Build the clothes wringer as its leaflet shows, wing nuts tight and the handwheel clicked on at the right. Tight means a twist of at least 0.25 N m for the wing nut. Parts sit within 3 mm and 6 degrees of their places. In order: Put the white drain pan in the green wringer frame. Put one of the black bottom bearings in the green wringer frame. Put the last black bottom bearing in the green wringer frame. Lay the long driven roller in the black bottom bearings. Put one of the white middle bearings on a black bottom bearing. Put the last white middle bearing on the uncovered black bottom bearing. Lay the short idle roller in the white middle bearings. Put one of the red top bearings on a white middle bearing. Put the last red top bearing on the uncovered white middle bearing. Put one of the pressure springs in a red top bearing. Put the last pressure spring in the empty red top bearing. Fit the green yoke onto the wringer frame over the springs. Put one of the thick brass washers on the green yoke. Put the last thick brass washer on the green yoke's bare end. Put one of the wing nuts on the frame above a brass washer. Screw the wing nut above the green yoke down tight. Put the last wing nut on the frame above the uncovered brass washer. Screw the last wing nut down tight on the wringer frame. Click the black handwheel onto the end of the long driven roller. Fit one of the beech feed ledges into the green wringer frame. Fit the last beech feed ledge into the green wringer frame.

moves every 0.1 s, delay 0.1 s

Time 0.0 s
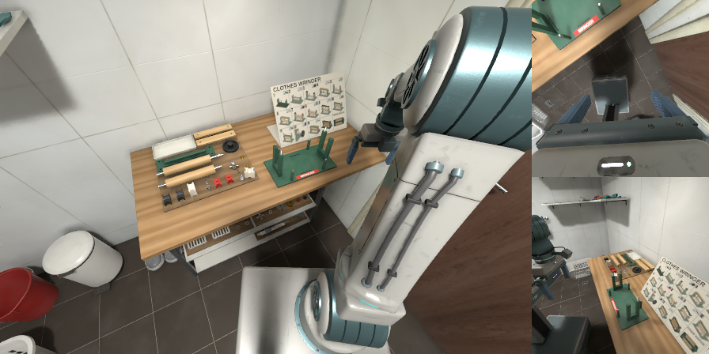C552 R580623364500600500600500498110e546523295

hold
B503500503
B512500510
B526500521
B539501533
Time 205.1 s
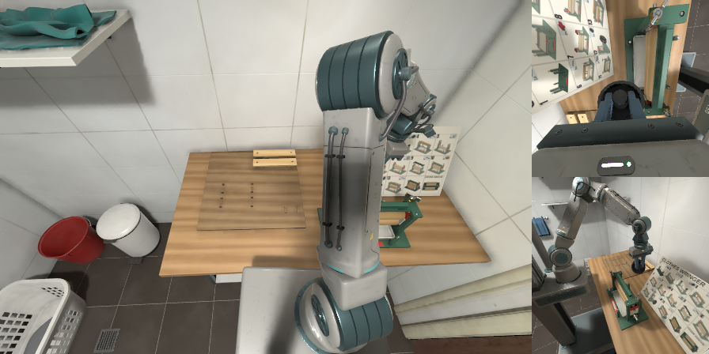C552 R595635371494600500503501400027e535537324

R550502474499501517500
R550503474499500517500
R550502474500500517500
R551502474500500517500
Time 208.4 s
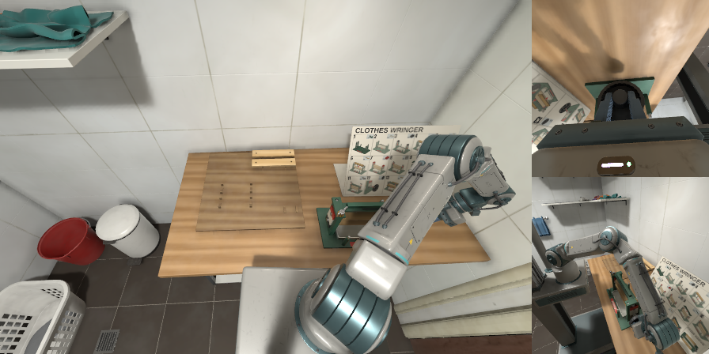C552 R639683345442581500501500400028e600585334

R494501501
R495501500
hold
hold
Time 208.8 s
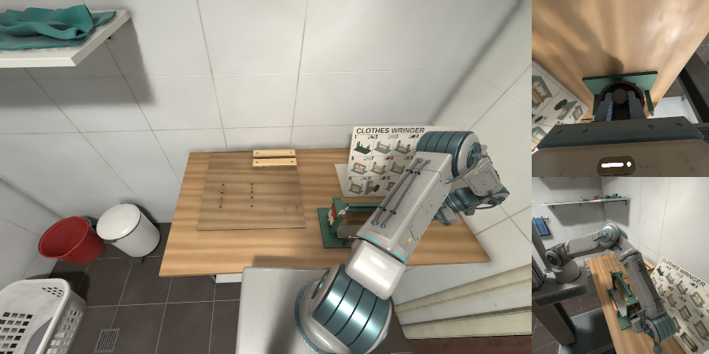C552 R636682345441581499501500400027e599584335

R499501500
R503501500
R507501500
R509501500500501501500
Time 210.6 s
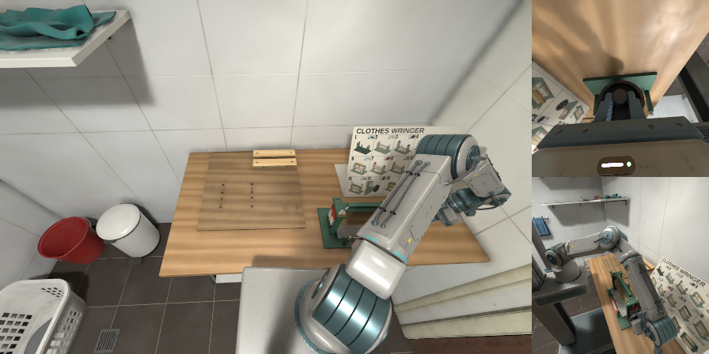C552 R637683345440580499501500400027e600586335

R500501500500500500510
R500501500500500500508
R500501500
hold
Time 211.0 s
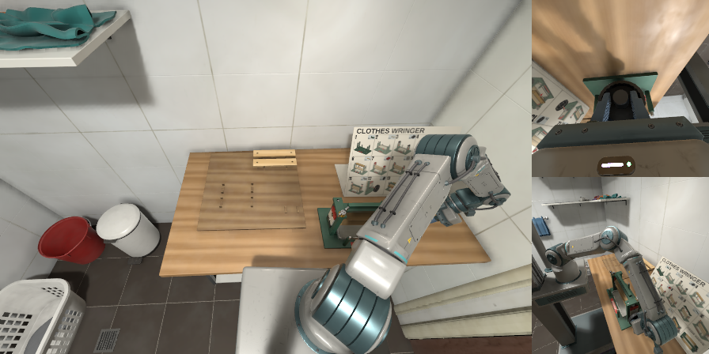C552 R637683345440580499501500400035e600586335

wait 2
R508491499
R516481499
R522466499
R520456500
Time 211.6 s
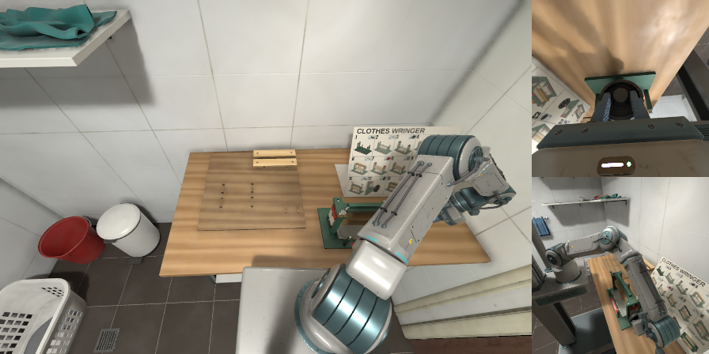C552 R640680345440580499501500400035e602586334

R512445501
R502442502
R488444508500500499500e478465499
R476452515500500497500e468464505
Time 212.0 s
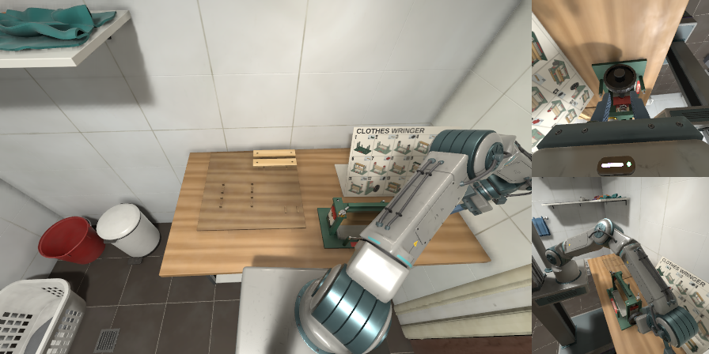C552 R645660345440580499501500400035e601577330

R463468524500500495500
R455482529500499494519
R450493532500499494500
R450497532500500493500
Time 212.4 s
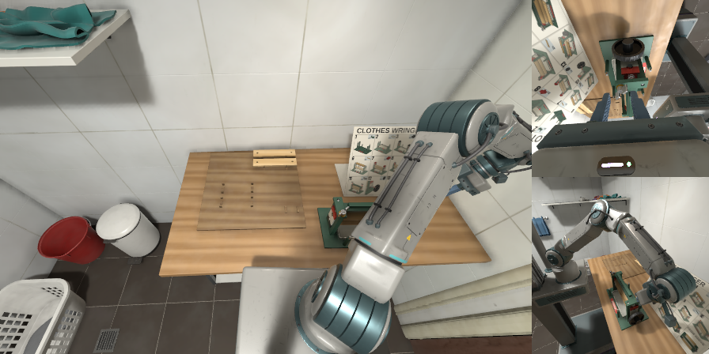C552 R633645354445584499501500400050e586562333

R450499532500500493500
R450498532501500493500e453481506
R450498533501499493500
R450498533500500493500
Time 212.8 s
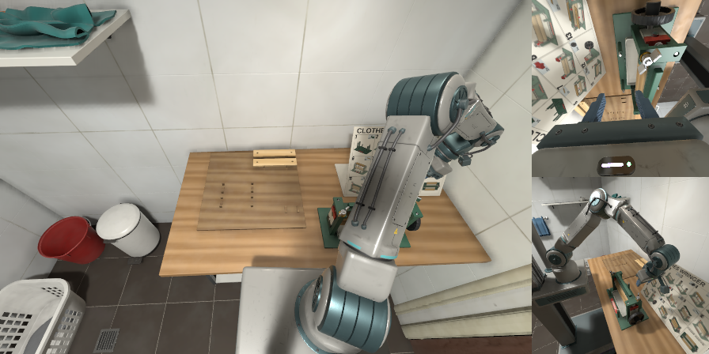C552 R613644366453588500501500400054e567553336

R450500532500500493500
R450502532500500493500
R450505532500499493500
R451508533500499493500e461500504
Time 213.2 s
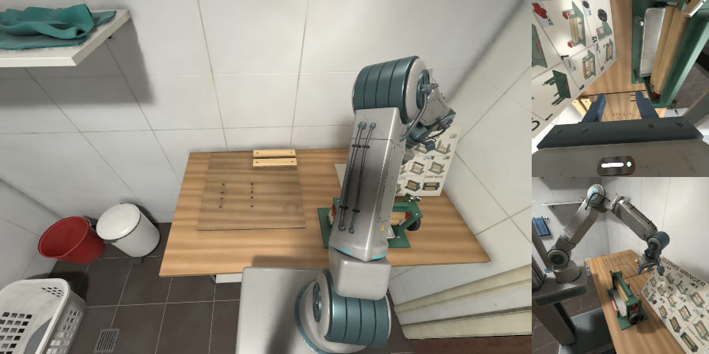C552 R593644379463593499502500400054e550548336

R452513532501500493500e462504505
R452516531501500493500
R452520530500500493500
R453522531500499493500
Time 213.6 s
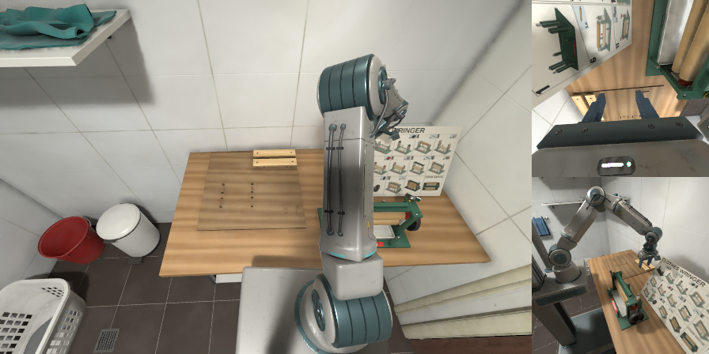C552 R573649392472596500502500400054e536549338

R454524530500500493500
R455523530501500493500
R454523529501500493500
R454524530501499493500e465526510
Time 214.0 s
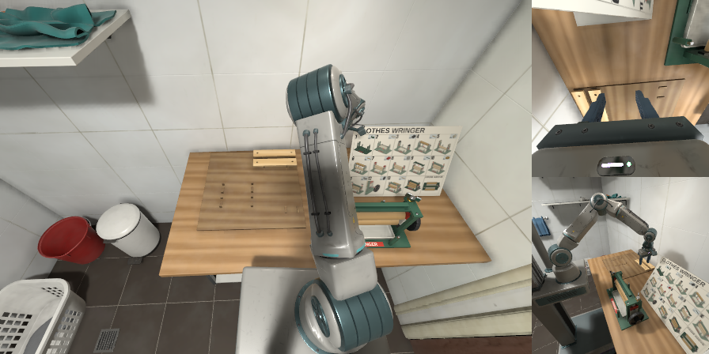C552 R555658404482598499503500400054e523556341

R454524530501499493500
R454524530500500493500
R456522529500500493500
R460521527501500493500
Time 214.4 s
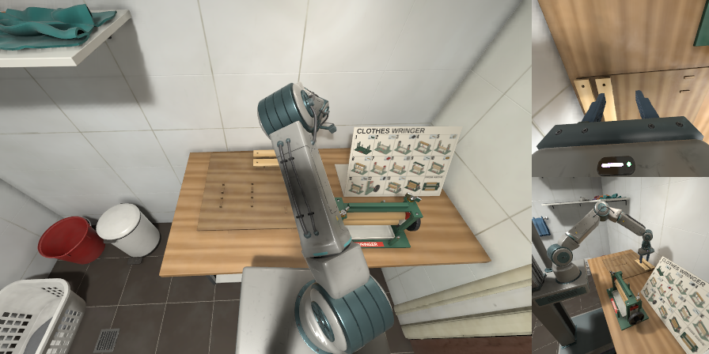C552 R537668416491600500503500400054e510567345

R466519522501499495500
R473516517501500496500
R485514510
R494512504
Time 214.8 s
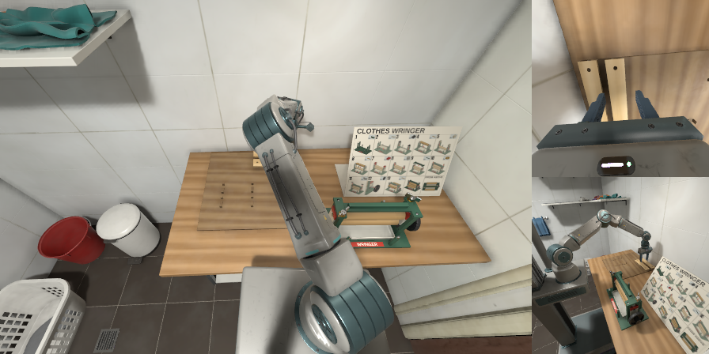C552 R522676425499600500504500400054e502579348

R500507501
R501503500
hold
hold
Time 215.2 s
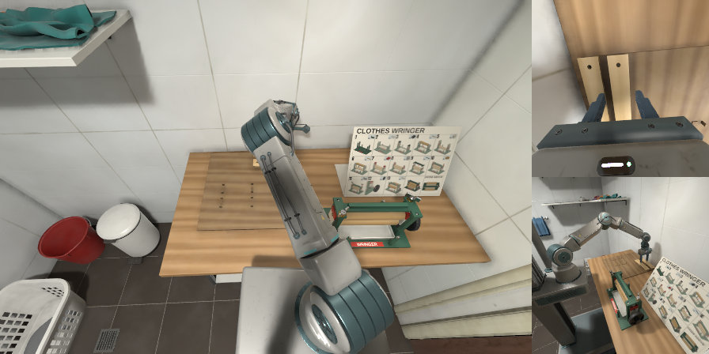C552 R521679426500600500504500400054e502582349

hold
R500507500
R499515500
R499522500
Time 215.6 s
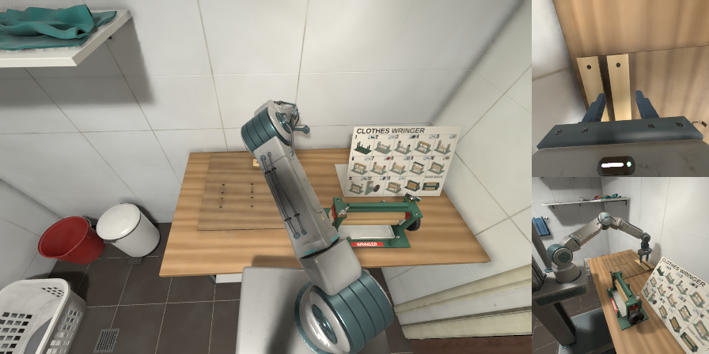C552 R521681426500600500504500400054e502582349

R500522501
R501522500e498517505
R501519500e498515504
R500515500e499511503
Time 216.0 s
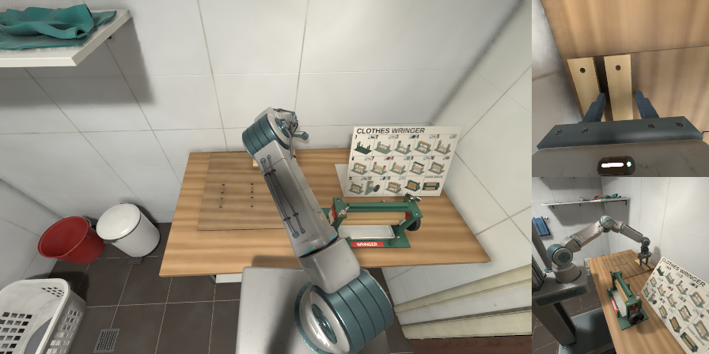C552 R521689426500600500504500400054e501587351

R500509501500500500500
R500505500
hold
hold
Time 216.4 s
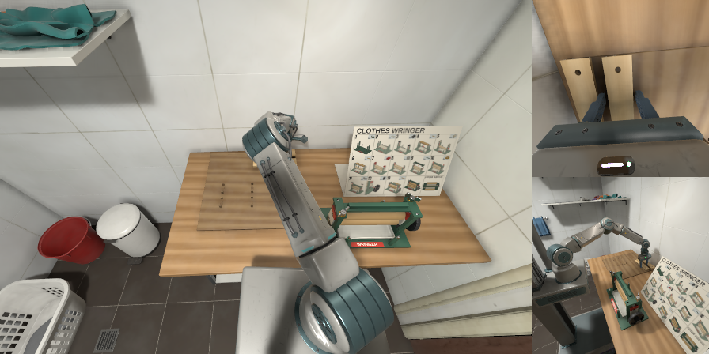C552 R521693426500600500504500400054e501591352

R501500500500500500460
R501500500500500500460
R500500500500500500460
R500500500500500500490
R500500500500500500490
R500500500500500500490
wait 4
R502489498
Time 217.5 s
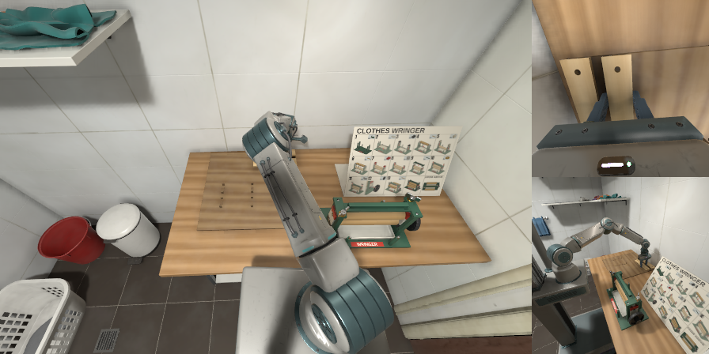C552 R521693426500600500504500400043e501591352

R506479494
R517472483
R529473471
R537473464
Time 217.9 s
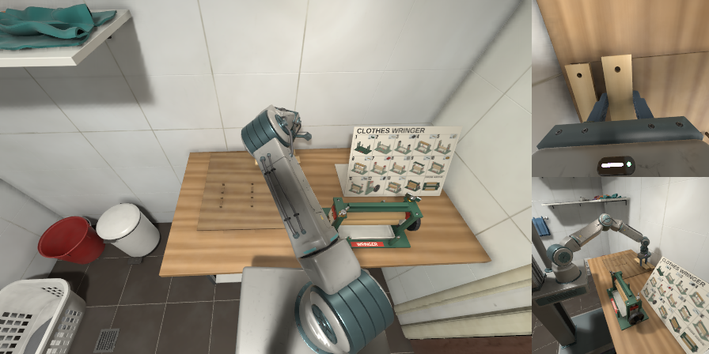C552 R525685422500600500504500400043e502584350

R539473462499501500500
R538473462
R539473462
R539473461e512468484
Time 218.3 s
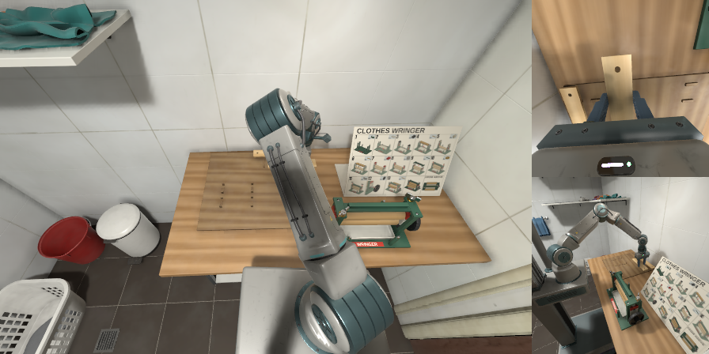C552 R540674407500600500503500400043e505568344

R540474462499500500500e513471484
R541475464498500500500e516473485
R544476466
R547477468
